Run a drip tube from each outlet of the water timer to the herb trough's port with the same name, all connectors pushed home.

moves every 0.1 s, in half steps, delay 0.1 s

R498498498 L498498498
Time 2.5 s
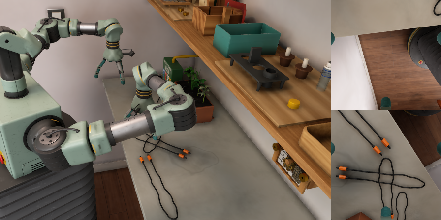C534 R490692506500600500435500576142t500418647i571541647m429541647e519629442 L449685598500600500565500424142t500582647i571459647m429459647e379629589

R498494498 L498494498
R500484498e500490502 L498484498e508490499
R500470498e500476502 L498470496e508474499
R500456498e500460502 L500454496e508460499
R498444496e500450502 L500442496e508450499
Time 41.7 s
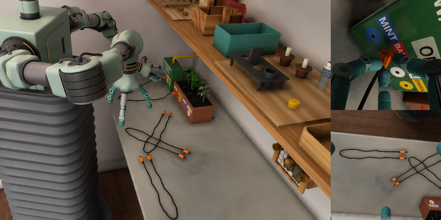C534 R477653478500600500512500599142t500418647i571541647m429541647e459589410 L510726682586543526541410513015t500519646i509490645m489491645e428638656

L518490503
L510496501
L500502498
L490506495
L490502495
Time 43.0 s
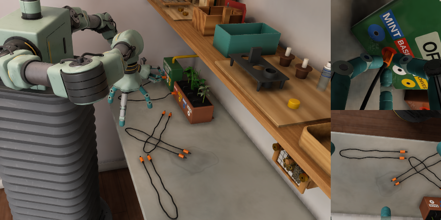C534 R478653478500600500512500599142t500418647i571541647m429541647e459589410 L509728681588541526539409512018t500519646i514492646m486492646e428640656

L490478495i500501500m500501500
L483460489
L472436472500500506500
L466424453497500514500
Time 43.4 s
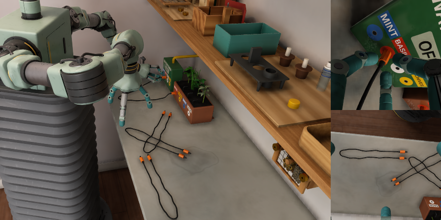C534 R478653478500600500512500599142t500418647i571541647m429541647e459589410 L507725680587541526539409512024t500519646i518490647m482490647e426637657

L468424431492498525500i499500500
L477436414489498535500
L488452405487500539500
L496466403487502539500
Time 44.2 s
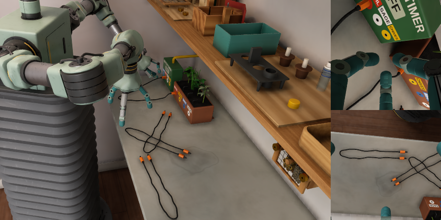C534 R478653478499600500512500599142t500418647i571541647m429541647e459589410 L502709653566571522568430523023t500519646i517490647m483490647e418617662

L513498391490472525500
L515498387495462514500
L519498387500456504500e600572454
L523498388504454496500
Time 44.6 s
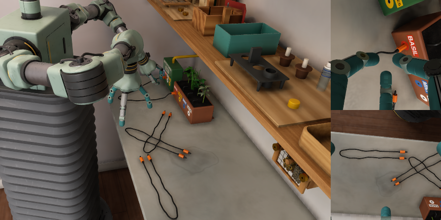C534 R477653478500600500512500599142t500418647i571541647m429541647e459589410 L505709635551582526573443538023t500519646i517490647m483490647e428625659

L529496390509456491500
L531498392511456489500
L533500392513456487500
L531506392515456489500
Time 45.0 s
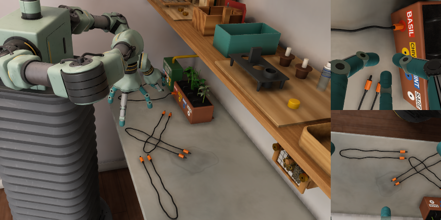C534 R478653478500600500512500599142t500418647i571541647m429541647e459589410 L510709616544580541558439555023t500519646i517490647m483490647e447639647

L529514392515456489500
L525526396517458489500
L520540399517458489500e581554348
L514552403517458491500e581528342
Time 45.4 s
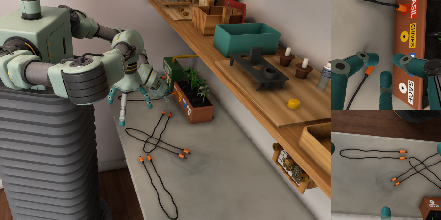C534 R478653478500600500512500599142t500418647i571541647m429541647e459589410 L515712597536573559538431562023t500519646i517490647m483490647e465653625

L514552409517460491500e575508342
L510546423515464493500e554508356
L507536440510472495500
L501520466506482497500
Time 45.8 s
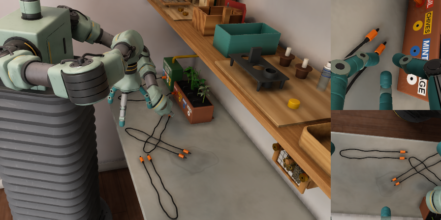C534 R478653477500600500512500599142t500418647i571541647m429541647e459589410 L518722581523564573519423561023t500519646i517490647m483490647e478656597

hold
hold
hold
L498498502
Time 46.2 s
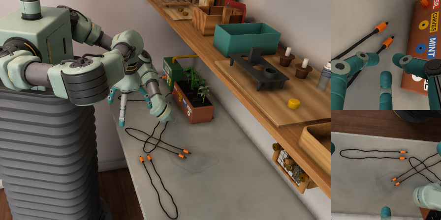C534 R477653477500600500512500599142t500418647i571541647m429541647e459589410 L518725577517562577513421560023t500519646i517490647m483490647e479658589

hold
hold
L501502516
L505510533
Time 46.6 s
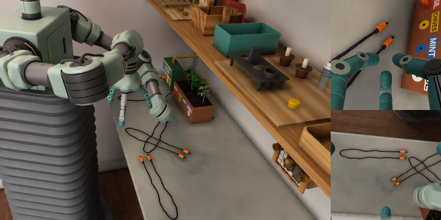C534 R478653477500600500512500599142t500418647i571541647m429541647e459589410 L518725577518562577513421560023t500519646i517490647m483490647e479658589

L509520555500502500500
L511528563
L511534559
L508540543
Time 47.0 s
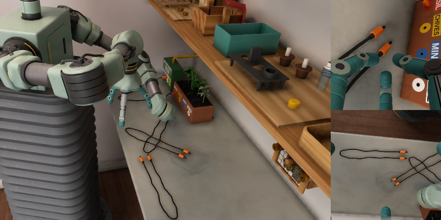C534 R477653477500600500512500599142t500418647i571541647m429541647e459589410 L520728585518562577514421560023t500519646i517490647m483490647e477660594

L504538526
L501530512
L498518504
hold
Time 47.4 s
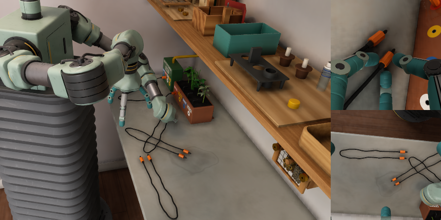C534 R478653477500600500512500599142t500418647i571541647m429541647e459589410 L522735591518562577514421560023t500519646i517491647m483491647e475663595

hold
Li500496500m499496500
Lm499496501
Li490503501m510503501
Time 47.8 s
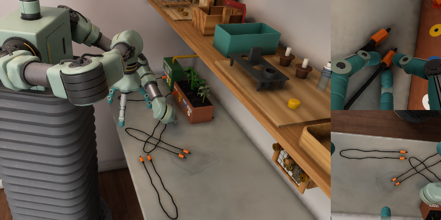C534 R477653477500600500512500599142t500418647i571541647m429541647e459589410 L522736590518562576514421560021t500519646i517493646m483493646e475663594

Li481507492m518507492
Li484507492m516507492
Li489502494m510502494
Li491499497m509499497
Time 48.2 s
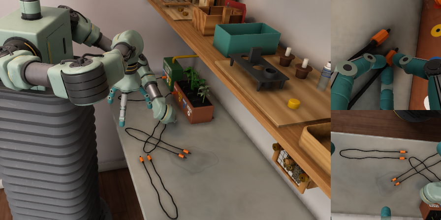C534 R478653477499600500512500599142t500418647i571541647m429541647e459589410 L522737591518562576514422560010t500519646i510499644m491499644e475663594

hold
hold
Lm510501496
Li490502495
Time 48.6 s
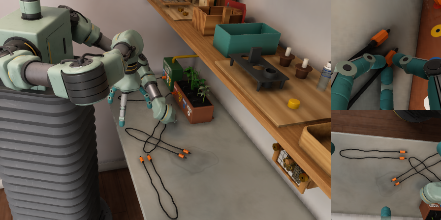C534 R477653477500600500512500599142t500418647i571541647m429541647e459589410 L522737591518562576514421560011t500519646i510496645m490496645e475663594

hold
hold
L498482498498504500500
L496468498498510502500
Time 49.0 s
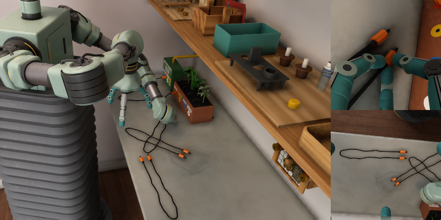C534 R478653477500600500512500599142t500418647i571541647m429541647e459589410 L522737591518562576514421560010t500519646i510497645m491497645e475663594

L496458498498522502500
L492460497498532502500
L490464497498540500500
L492464497498542502500
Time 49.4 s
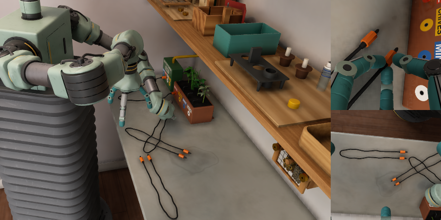C534 R478653477500600500512500599142t500418647i571541647m429541647e459589410 L522730590528563572524423559010t500519646i510497645m491497645e474660601

L494466496496542502500
L497466494496542502500
L497470490498542502500
L499474488498544502500
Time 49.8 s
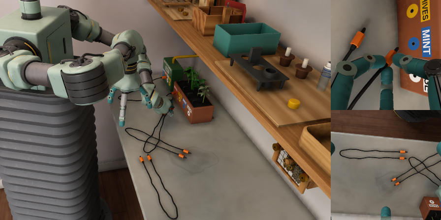C534 R477653477500600500512500599142t500418647i571541647m429541647e459589410 L522724588547565559541424551010t500519646i510497645m491497645e472655613

L501476486498544502500
L505480484498542502500
L507484483498542504500
L511490485498542504500
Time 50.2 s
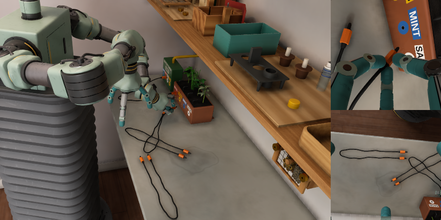C534 R477653477500600500512500599142t500418647i571541647m429541647e459589410 L523721585560567544554426539010t500519646i510497645m491497645e470650620

L513496487498544504500
L517504491498542502500e498468526
L524512496498536502500
L530522499498528502500
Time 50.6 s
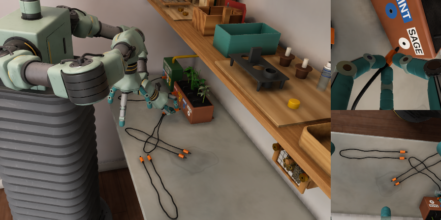C534 R477653478500600500512500599142t500418647i571541647m429541647e459589410 L526722583567568528563427526010t500519646i510497645m491497645e469646624

L532530503500516502500
L530530504
L518520503500502500500
hold
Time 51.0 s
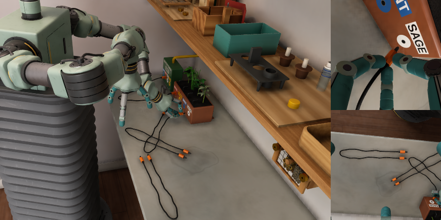C534 R478653478500600500512500599142t500418647i571541647m429541647e459589410 L532727584569569522566428520010t500519646i510497645m491497645e470645624

hold
L498496500
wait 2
L504496500
L508494501
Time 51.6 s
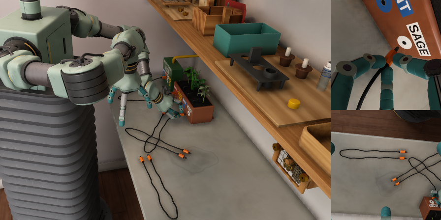C534 R477653478500600500512500599142t500418647i571541647m429541647e459589410 L533728584569569521566428520010t500519646i510497645m491497645e470645624

L514492503
L514490503
L514492503
L512494503
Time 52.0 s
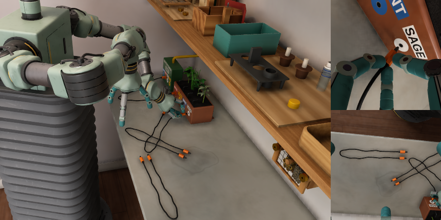C534 R478653478500600500512500599142t500418647i571541647m429541647e459589410 L535727584569569522566428520010t500519646i510497645m491497645e471644623

hold
hold
hold
L504496502
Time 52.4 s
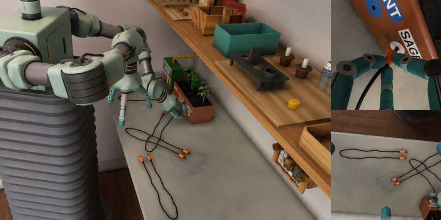C534 R477653478500600500512500599142t500418647i571541647m429541647e459589410 L537727585569569521566428520010t500519646i510496645m491497645e471644623

L510496505
L515494507
L517490507500500498500
L519488508502500494500
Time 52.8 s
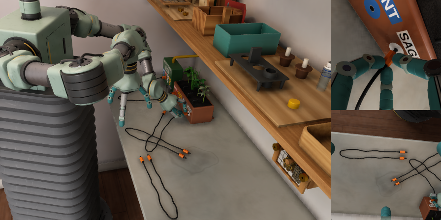C534 R477653477500600500512500599142t500418647i571541647m429541647e459589410 L538727585569569521566428520011t500519646i509495645m490495645e471643623

L519492508503500488500
L517494507508500477500i490505495
L515498509511500467500i491507495m510505495
L513500509513500459500
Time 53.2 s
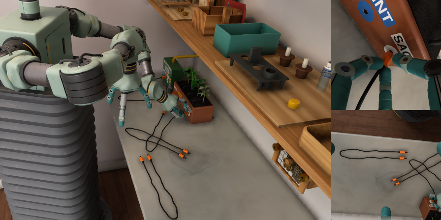C534 R477652477500600500512500599142t500418647i571541647m429541647e459589410 L539726585574564522561423518013t500519646i509492645m490493646e471645623

L515500507514500457500
L521496510511498465500
L527492510508498475500
L527488512
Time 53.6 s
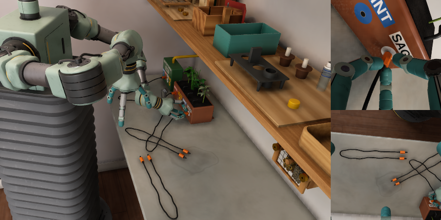C534 R477653477500600500512500599142t500418647i571541647m429541647e459589410 L539726586585545526543411513013t500519646i509492645m490493646e468655619

hold
hold
hold
L515492507
L510498505
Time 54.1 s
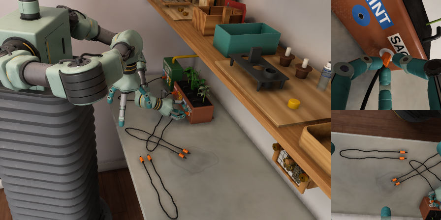C534 R477653477500600500512500599142t500418647i571541647m429541647e459589410 L540726586586543527541410512013t500519646i510492645m491493646e468655619

L500504502
L490508499e499510490
L490506499
hold
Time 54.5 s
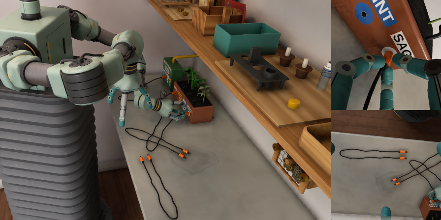C534 R478653477499600500512500599142t500418647i571541647m429541647e459589410 L539728585587542527540409512010t500519646i510497645m491497645e467656619

L494500500
L494498500i490502496m510500496
hold
Li508492502m492491502
